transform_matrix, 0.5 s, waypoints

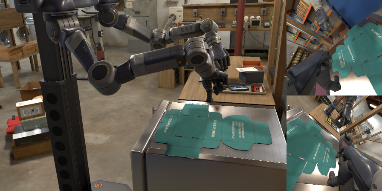R 647 -179 1045, 22 1 -98, 24 97 6, 31, tips 16 15 108, 16 79 108, 6 44 74, -10 41 66, -22 39 60. L 648 119 1045, 22 -1 -98, -25 97 -6, 31, tips 16 -15 108, 16 -79 108, 6 -44 74, -10 -40 66, -22 -39 59. Base. Camera 693 -1168 1438, -28 89 -36, 96 29 -5
right matrix: -0.945 0.243 0.217 0.647 0.251 0.968 0.009 -0.179 -0.208 0.063 -0.976 1.045; gripper: 0.031; thumb: 0.016 0.015 0.108; index: 0.016 0.079 0.108; middle: 0.006 0.044 0.074; ring: -0.010 0.041 0.066; little: -0.022 0.039 0.060
left matrix: -0.945 -0.247 0.216 0.648 -0.254 0.967 -0.006 0.119 -0.208 -0.061 -0.976 1.045; gripper: 0.031; thumb: 0.016 -0.015 0.108; index: 0.016 -0.079 0.108; middle: 0.006 -0.044 0.074; ring: -0.010 -0.040 0.066; little: -0.022 -0.039 0.059
base: 0.000 0.000 0.000

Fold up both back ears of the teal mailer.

right matrix: -0.945 0.243 0.218 0.647 0.251 0.968 0.009 -0.179 -0.209 0.063 -0.976 0.923; thumb: 0.016 0.015 0.107; index: 0.015 0.078 0.109; little: -0.021 0.038 0.060
left matrix: -0.945 -0.247 0.216 0.648 -0.254 0.967 -0.006 0.119 -0.208 -0.061 -0.976 0.922; thumb: 0.016 -0.015 0.107; middle: 0.006 -0.044 0.075; little: -0.021 -0.039 0.059
